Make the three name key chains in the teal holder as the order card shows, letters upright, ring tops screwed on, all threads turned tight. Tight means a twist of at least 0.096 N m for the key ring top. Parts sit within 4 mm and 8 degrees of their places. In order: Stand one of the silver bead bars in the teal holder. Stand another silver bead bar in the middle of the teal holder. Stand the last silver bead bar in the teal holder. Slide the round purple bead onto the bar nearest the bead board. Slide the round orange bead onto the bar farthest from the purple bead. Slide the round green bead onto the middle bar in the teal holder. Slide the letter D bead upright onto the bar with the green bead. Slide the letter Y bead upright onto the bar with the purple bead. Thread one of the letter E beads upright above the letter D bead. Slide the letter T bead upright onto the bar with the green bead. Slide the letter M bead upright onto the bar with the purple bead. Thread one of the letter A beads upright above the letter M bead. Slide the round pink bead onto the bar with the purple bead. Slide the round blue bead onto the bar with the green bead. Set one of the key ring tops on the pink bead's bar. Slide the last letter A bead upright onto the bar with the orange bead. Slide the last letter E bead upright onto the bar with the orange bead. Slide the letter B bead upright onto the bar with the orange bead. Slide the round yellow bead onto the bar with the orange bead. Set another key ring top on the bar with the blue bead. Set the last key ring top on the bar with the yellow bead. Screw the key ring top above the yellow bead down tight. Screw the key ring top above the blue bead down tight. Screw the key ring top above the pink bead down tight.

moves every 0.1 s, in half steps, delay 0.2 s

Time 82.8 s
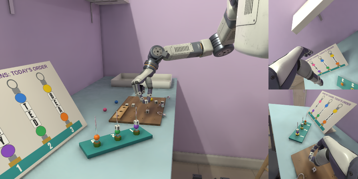C515 R508569461516594469411500455002t515533624i516557626m507544566r491541558l479541553e602516505 L445469412500600500598500479096t515512623i521394624m504394625r487393622l472396602e485452331

R453468413m500501498r499501499l500501499
R453470413500498500500
R455470412501496502500
R455472412501496502500r500502499
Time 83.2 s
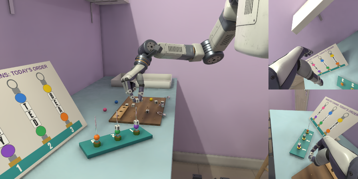C515 R499562442516594469412500453003t515533624i516557626m507544563r490541556l478542552e589524500 L445469412500600500598500479096t515512623i521394624m504394625r487393622l472396602e485452331

R453476413500496500500
R455482416500496500500
R461486423
R471498443500498500500
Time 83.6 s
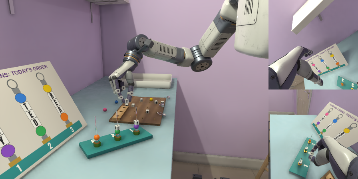C515 R489556423517594470413500450003t515533624i516557626m507545563r490543556l478542551e573531491 L445469412500600500598500479096t515512623i521394624m504394625r487393622l472396602e485452331

R481506464
R492506484
R498502494
hold
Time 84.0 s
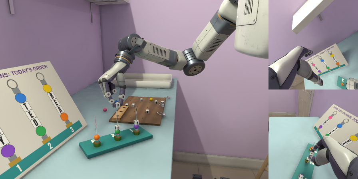C515 R483556412518594471414500449003t515533624i516557626m507545563r490543555l478542551e562534482 L445469412500600500598500479096t515512623i521394624m504394625r487393622l472396602e485452331

hold
hold
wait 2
R501506502500502500500
R500512500500504500500
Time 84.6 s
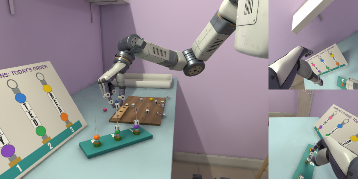C515 R483556412517594471414500449003t515533624i516557626m507545563r490543555l478542551e562534482 L445469412500600500598500479096t515512623i521394624m504394625r487393622l472396602e485452331

R500514500500504500500
R500516500500504500500
R500520500
R500524500
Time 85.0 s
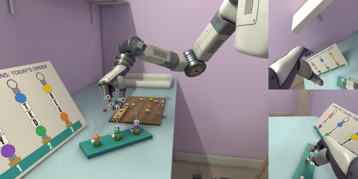C515 R483559412517594470413500451003t515533624i516557626m507545563r490543555l478542551e563535481 L445469412500600500598500479096t515512623i521394624m504394625r487393622l472396602e485452331

R500536500
R500546500
R500546500
R499536498t502509498i501491497
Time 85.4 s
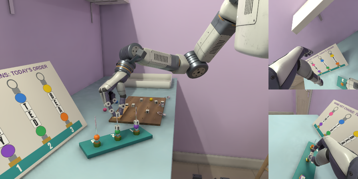C515 R483564412517594470412500452003t515533624i516557626m507545563r490543555l478542551e565536481 L445469412500600500598500479096t515512623i521394624m504394625r487393622l472396602e485452331

R500522500t501503499i501497499
R500508500t500499500i500501500
Rt500497500i500503500
Rt500495500i499505500
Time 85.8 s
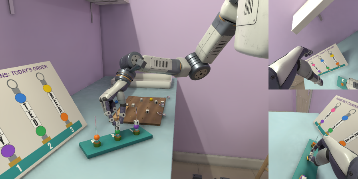C515 R483572412517594470413500452004t516532624i517557626m507545563r490543555l478542551e566538479 L445469412500600500598500479096t515512623i521394624m504394625r487393622l472396602e485452331

Rt500493500i499510499m500499505r500498504l501498503
Rt500497500i499507500m500499504l500499503
Rm499499508r500498507l500498505
R499498504t500502500r500500504
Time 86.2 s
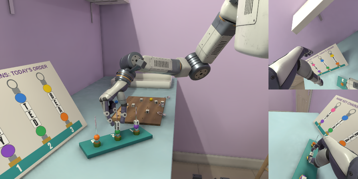C515 R483572412517594470412500452013t515526624i516565625m507544565r490542558l479541553e567538479 L445469412500600500598500479096t515512623i521394624m504394625r487393622l472396602e485452331

R496486518500496500500i500499500m500501504r500500502l500500503
R495474538498490501500m500500502r500500502l500500502
R497478567500482500500m500500502
R501490591500478500500m500500502r500500502e505470538
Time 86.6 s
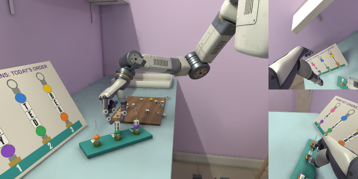C515 R483571414517594470413500451013t515527624i515567626m506543571r490541562l478540557e566537480 L445469412500600500598500479096t515512623i521394624m504394625r487393622l472396602e485452331

R506498604500476500500r500500502l501500501e512470538
R511502607500476500500m500500501e511472536
R511506607500476500500m500500501r500499501
R511510607500478500500l500499501
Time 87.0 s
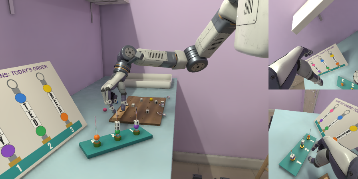C515 R483568434521594473423500436013t515527624i515567626m506543573r490541565l478540559e567531488 L445469412500600500598500479096t515512623i521394624m504394625r487393622l472396602e485452331

R510510605500478500500
R513512606500478500500
R514516603500478500500
R514518603502478499500
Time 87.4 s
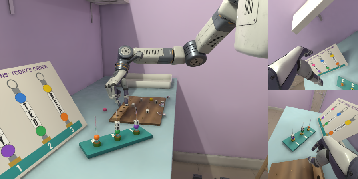C515 R486570458525594477435499424012t515527624i515567626m506543574r490540566l478539560e568525494 L445469412500600500598500479096t515512623i521394624m504394625r487393622l472396602e485452331

R514520603502478499500
R514522603502476499500
R516526598502476499500
R517526588502476499500
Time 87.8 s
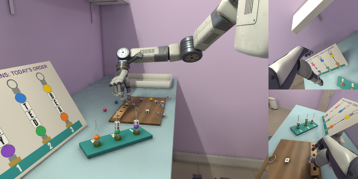C515 R489574480529594481448499415012t515527624i515567626m506543574r490540566l478539560e565521497 L445469412500600500598500479096t515512623i521394624m504394625r487393622l472396602e485452331

R515528565502480499500
R510526539502484499500
R507516519
hold
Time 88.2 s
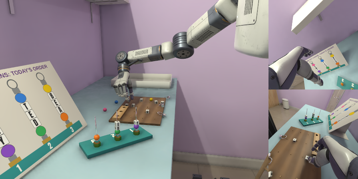C515 R493580497531594486461499408012t515527624i515567626m506543574r490540566l478539560e555516495 L445469412500600500598500479096t515512623i521394624m504394625r487393622l472396602e485452331

hold
hold
hold
hold
